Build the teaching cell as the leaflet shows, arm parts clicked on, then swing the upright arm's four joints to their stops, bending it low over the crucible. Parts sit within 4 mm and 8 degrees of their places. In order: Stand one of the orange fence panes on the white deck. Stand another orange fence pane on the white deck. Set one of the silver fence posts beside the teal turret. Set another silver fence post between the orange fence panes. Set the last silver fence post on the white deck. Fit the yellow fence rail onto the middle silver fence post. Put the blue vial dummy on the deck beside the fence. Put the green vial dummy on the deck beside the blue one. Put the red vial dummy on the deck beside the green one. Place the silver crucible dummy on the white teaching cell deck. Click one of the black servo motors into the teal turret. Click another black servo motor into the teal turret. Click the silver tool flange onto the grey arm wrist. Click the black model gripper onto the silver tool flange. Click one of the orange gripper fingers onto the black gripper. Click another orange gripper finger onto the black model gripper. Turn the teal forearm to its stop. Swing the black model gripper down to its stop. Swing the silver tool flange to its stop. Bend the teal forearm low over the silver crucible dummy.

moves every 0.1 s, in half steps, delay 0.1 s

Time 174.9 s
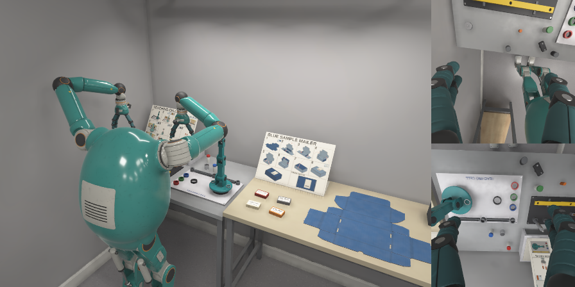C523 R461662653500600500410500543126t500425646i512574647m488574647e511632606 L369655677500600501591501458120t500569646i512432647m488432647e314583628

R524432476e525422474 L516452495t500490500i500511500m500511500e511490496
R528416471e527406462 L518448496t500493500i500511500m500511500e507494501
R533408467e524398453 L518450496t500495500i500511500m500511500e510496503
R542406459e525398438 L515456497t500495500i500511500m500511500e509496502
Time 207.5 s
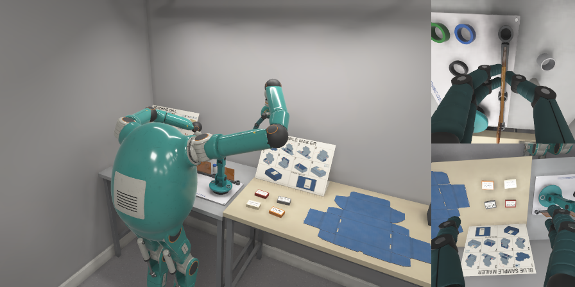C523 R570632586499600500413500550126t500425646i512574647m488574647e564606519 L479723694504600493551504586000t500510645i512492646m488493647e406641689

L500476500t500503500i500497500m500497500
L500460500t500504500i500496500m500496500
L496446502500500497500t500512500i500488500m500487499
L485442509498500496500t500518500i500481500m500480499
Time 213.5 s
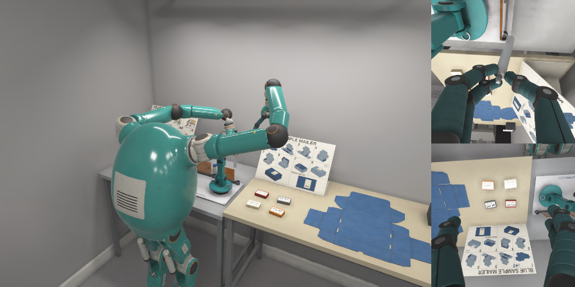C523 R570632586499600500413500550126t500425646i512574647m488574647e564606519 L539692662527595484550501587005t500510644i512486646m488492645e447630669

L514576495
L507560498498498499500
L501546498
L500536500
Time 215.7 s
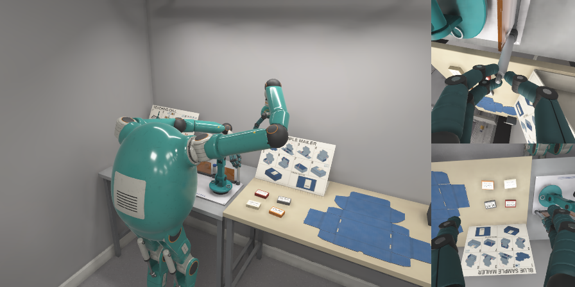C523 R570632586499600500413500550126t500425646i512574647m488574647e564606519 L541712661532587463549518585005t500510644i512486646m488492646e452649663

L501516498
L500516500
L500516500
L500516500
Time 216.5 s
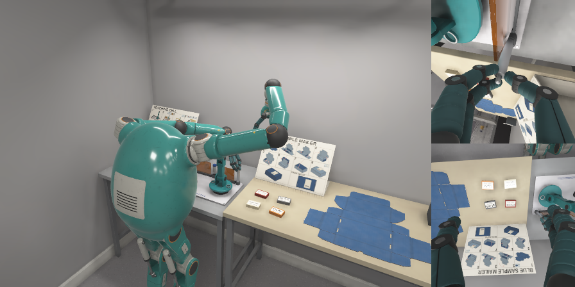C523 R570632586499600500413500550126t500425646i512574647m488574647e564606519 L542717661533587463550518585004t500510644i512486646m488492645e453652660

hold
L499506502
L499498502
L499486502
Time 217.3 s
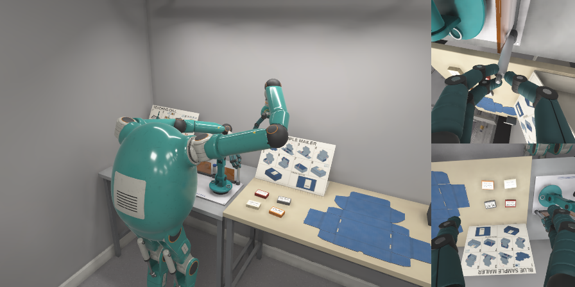C523 R570632586499600500413500550126t500425646i512574647m488574647e564606519 L542712661532587463549518585004t500510644i512486646m488492646e452649662

L499482502
L498490499
hold
hold
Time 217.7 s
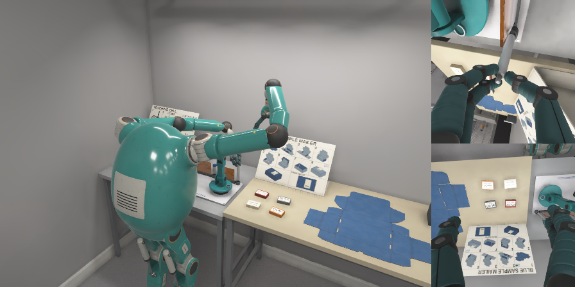C523 R570632586499600500413500550126t500425646i512574647m488574647e564606519 L541709661532587463549518585004t500510644i512486646m488492646e451647664

Lt500490496i500513494
L500502500
L500508500497500498500
L500516500495500496500
L500518500
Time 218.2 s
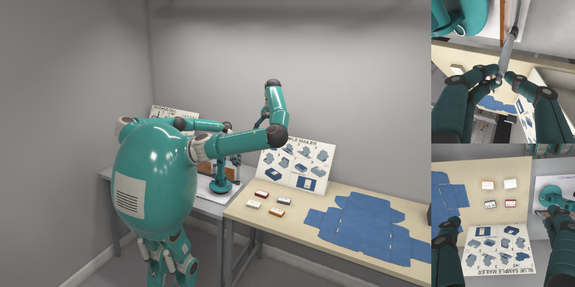C523 R570632586499600500413500550126t500425646i512574647m488574647e564606519 L541710661533586462550518585004t500510645i512486645m488492646e451649664

L503516500
L500518500
L497524500
L497530500
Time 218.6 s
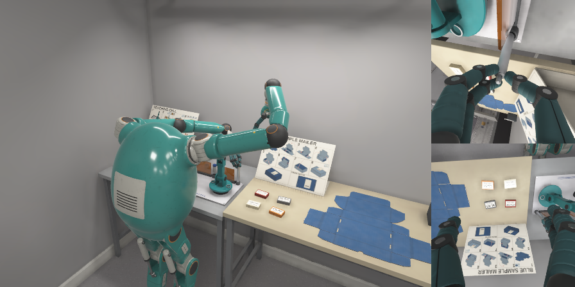C523 R570632586499600500413500550126t500425646i512574647m488574647e564606519 L542711661534585461550519585004t500510645i512486645m488492645e451650663

L498538499502500501500t500489495i500508498m500506497
L498544499
L497548500
L496548499
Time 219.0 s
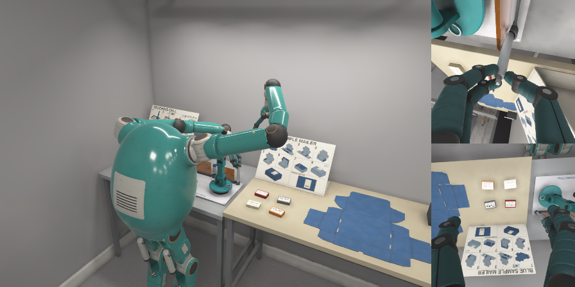C523 R569632586499600500413500550126t500425646i512574647m488574647e564606519 L542712661536584460550518585004t500510644i512485645m488491643e452651662

hold
R505502504 L503502502500500500500
hold
R503498500500500500500
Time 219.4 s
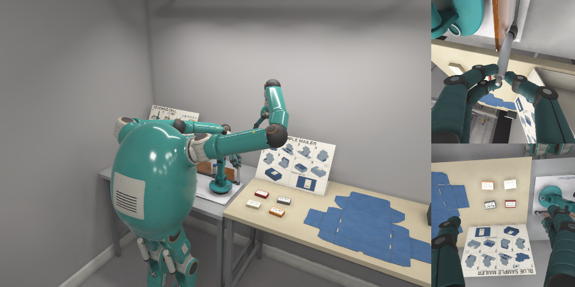C523 R570633586499600499413500550126t500425646i512574647m488574647e564606519 L542712662536584459550519584005t500510644i512485646m488492643e451651663

hold
R498498499
hold
L500502500
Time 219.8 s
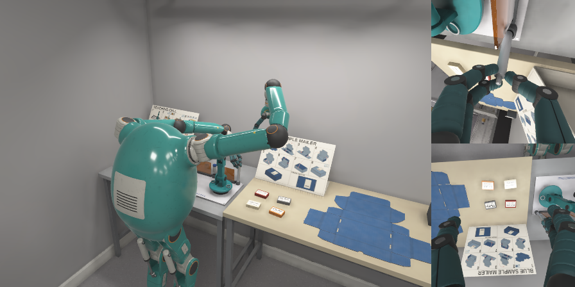C523 R570632586499600500413500550126t500425646i512574647m488574647e564606519 L543712662537584460550518585005t500511645i512485646m488492644e451651663

R502502501 L500496500
L500492500
L500488500
L497488500
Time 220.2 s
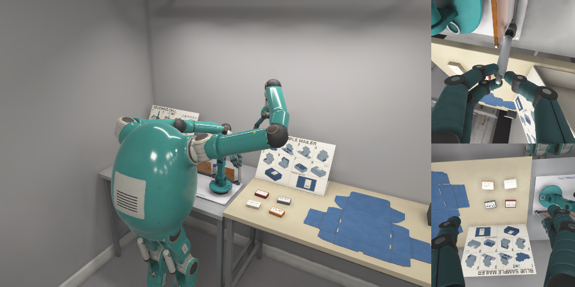C523 R570632586499600499413500550126t500425646i512574647m488574647e564606519 L543711662536584460550518585004t500510644i512485646m488492644e451649663

L498488499
L500492500
Li500510497m500507498
hold
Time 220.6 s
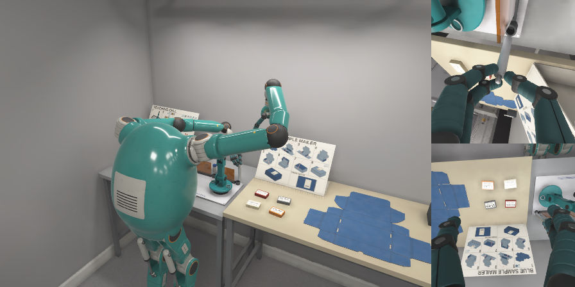C523 R570632586499600499413500550126t500425646i512574647m488574647e564606519 L543708662537584460550518585004t500510644i512485646m488492644e451648664

hold
hold
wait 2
L498504499
hold
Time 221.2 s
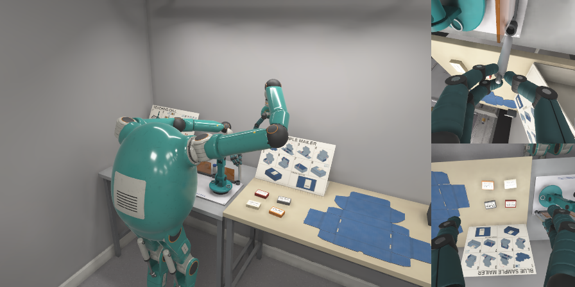C523 R570632586499600499413500550126t500425646i512574647m488574647e564606519 L543708662537584460550518585004t500510645i512485646m488493645e451649664

L500502500
hold
Lt500490496m500507497
L498498499502500501500
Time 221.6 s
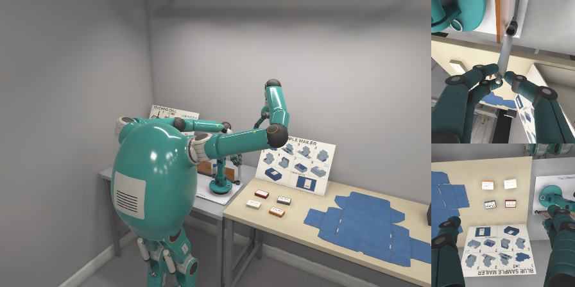C523 R570632586499600499413500550126t500425646i512574647m488574647e564606519 L543709662537584460550518585004t500510645i512485646m488493645e451649664

L494496495509500502500
L489496491513500503500
L491498495509500502500
hold
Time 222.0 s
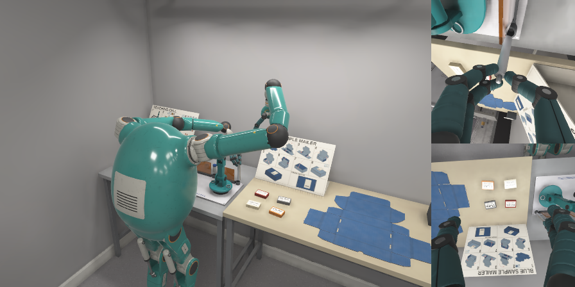C523 R570632586499600499413500550126t500425646i512574647m488574647e564606519 L541708661535587465550514586004t500510645i512485646m488493645e448646667

hold
L500508500498500496500i500509497m500508496
L499514502499500492500
L497516500
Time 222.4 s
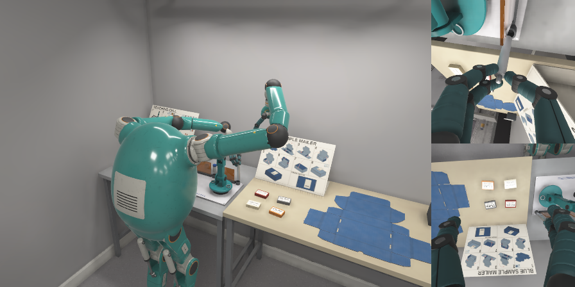C523 R570632586499600499413500550126t500425646i512574647m488574647e564606519 L541708661536587466550513586004t500510645i512485646m488493645e447647668

L499516502
L500518500
L500518500
L497522500
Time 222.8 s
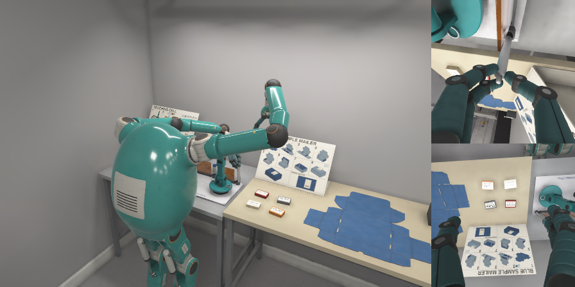C523 R570632586499600499413500550126t500425646i512574647m488574647e564606519 L541711661539585465550512586004t500510645i512485646m488493644e446650668

L497528500
L499536502t500489495m500505499
L497540500
L497542500
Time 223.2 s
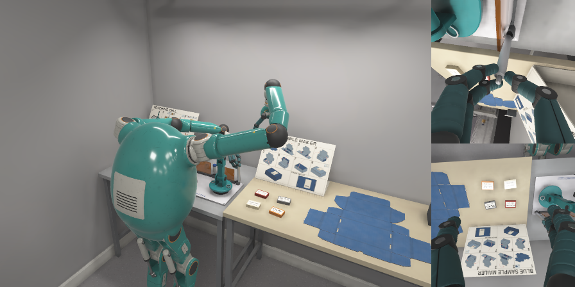C523 R570632586499600499413500550126t500425646i512574647m488574647e564606519 L542712661540584465550512586004t500510644i512485646m488493643e446650668

hold
L496540502504500505500
L494540501
hold
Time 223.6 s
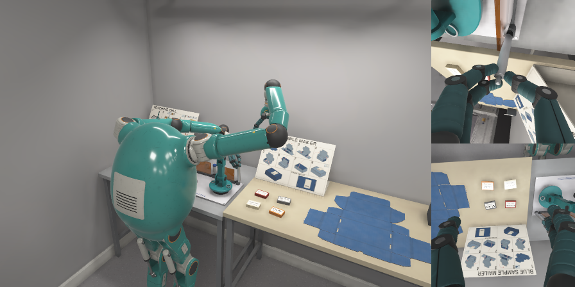C523 R570633586499600499413500550126t500425646i512574647m488574647e564606519 L542712661541584464550512586004t500509644i512485646m488492643e446651668

hold
L496528502
L496518502
L497510500
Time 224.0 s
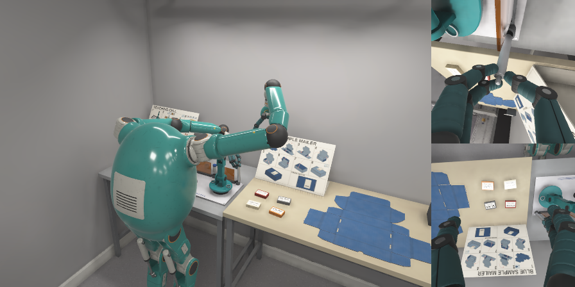C523 R570633586499600499413500550126t500425646i512574647m488574647e564606519 L541712661540584464550512586004t500509644i512485646m488492643e446650668

L498504499
L498500499
L498498499
L499498502
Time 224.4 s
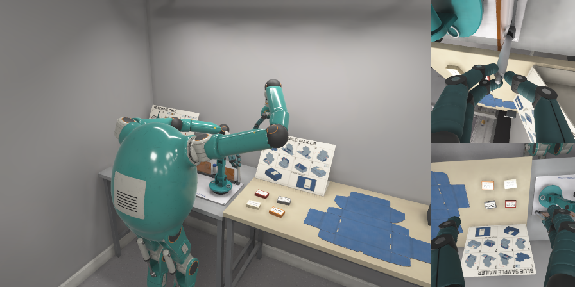C523 R570632586499600499413500550126t500425646i512574647m488574647e564606519 L541711661539585465550512586004t500510645i512485647m488493644e446650669

L500498500
hold
hold
L501500498504498508500
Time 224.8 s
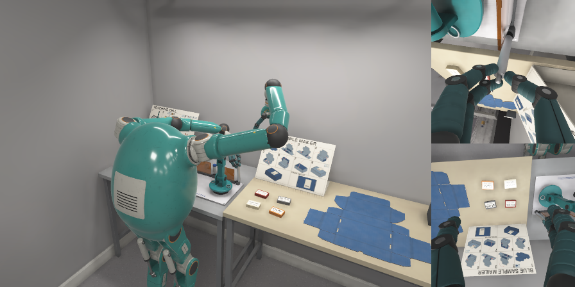C523 R570632586499600500413500550126t500425646i512574647m488574647e564606519 L541711661539586466550512586004t500510645i512485647m488493645e446649669

L502496497506498515500
hold
L500502497502500504500
L497504500
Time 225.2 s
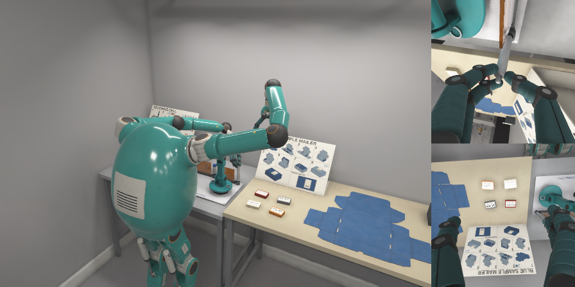C523 R570632586499600500413500550126t500425646i512574647m488574647e564606519 L542710661533589469548512587004t500510645i512485647m488493645e450646666

hold
hold
L500502500
L499504502
L499508502t500489495i500510496m500506498
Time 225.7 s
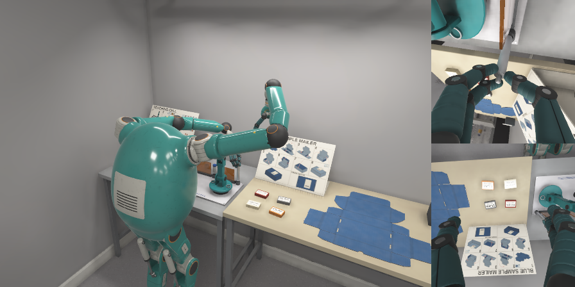C523 R570632586499600499413500550126t500425646i512574647m488574647e564606519 L541710661533589469549512587004t500510645i512485647m488493645e449646666

L500510500
L500512500
L500512500
L500508500
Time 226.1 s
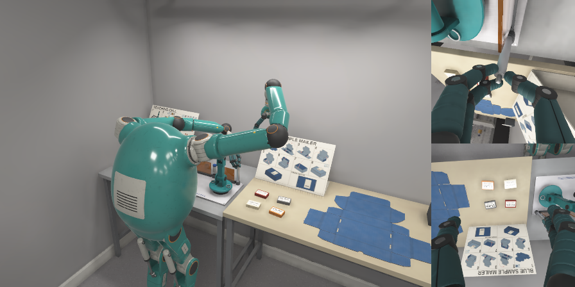C523 R570632586499600499413500550126t500425646i512574647m488574647e564606519 L541712661533589469548512587004t500510645i512485647m488493645e450648665

hold
hold
L500508500
L500514500
L500516500
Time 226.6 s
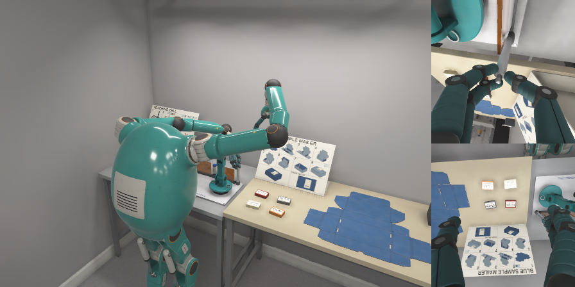C523 R570632586499600499413500550126t500425646i512574647m488574647e564606519 L541714661533589469548512587004t500510645i512485647m488493645e450649665

L500514500
L500512500
L500510500m500507497
hold
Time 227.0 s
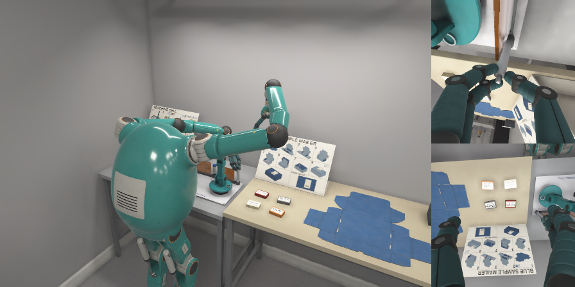C523 R570632586499600499413500550126t500425646i512574647m488574647e564606519 L541716661533589469549512587004t500510645i512485647m488493645e450650664

hold
Lt500492497i500507498m500505498
Lt500497499i500502499m500502499
L500498500t500501500i500499500m500499500
L500494500t500502500i500498500m500498500
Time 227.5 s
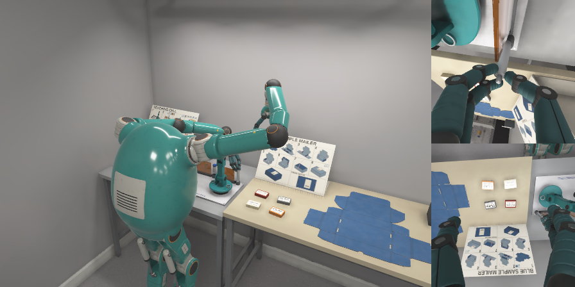C523 R570632586499600499413500550126t500425646i512574647m488574647e564606519 L541717661533589469548512587004t500510645i512485647m488493644e450650664

L500476500t500503500i500497500m500496500
L497458500t500504500i500496500m500495500
L491446505502500501500t500514500i500488500m500485501
L479444511504500505500t500517500i500487500m500482502
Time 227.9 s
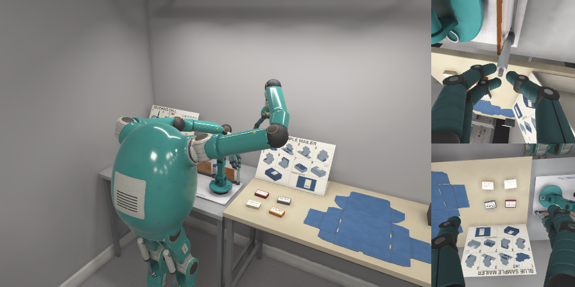C523 R570632586499600499413500550126t500425646i512574647m488574647e564606519 L541712661533589469548512587011t500514645i512482647m488490645e449647666

L451456528505500506500i500492500
L423474541507502508500m500491501
L408488550507502508500
L407494552507502508500
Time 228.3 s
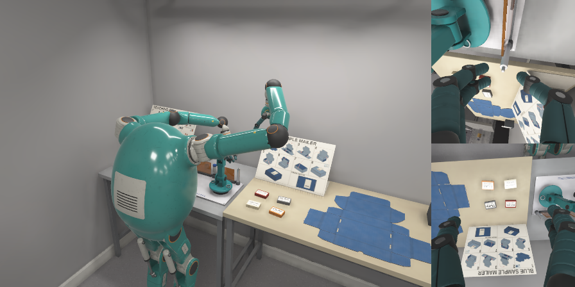C523 R570633586499600499413500550126t500425646i512574647m488574647e564606519 L531703666529592473548511587041t500530645i512471647m488473646e440640675

L407498552508502509500
L408500550508502509500m500499500
L408500550508502509500
L405500551508502509500
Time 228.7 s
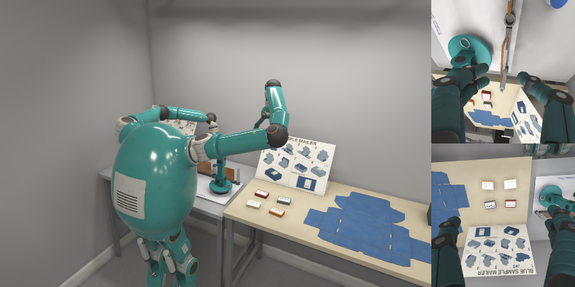C523 R570633586499600499413500550126t500425646i512574647m488574647e564606519 L508702679523595479548508587043t500531645i512471647m488471647e419635686

L407500552508500509500
L408500550507500508500
L408500550507502508500
L407500552508502509500
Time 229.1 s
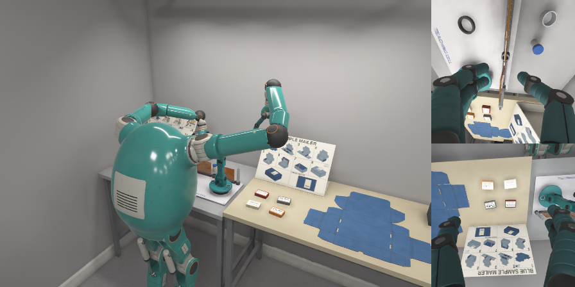C523 R570632586499600499413500550126t500425646i512574647m488574647e564606519 L490702688518597484548506587043t500531645i512471647m488471647e407632689

L407500552508502509500
L408498550508502509500
L408500550507500511500e437480497
L410500551508500509500e439480493
